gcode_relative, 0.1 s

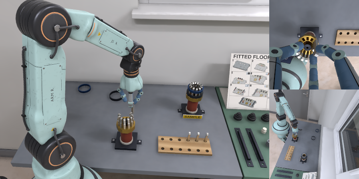R 291 -231 1085, 2 1 -100, -51 -86 -2, 25, tips 0 -34 147, 13 5 149, -13 5 149. Base. Camera -472 -295 1755, 78 5 -62, 6 -100 -1

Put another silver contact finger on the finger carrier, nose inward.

G91 G1 X-0.5 Y1.3 Z-6.5 A0.0 B0.0 C0.0 S10.2
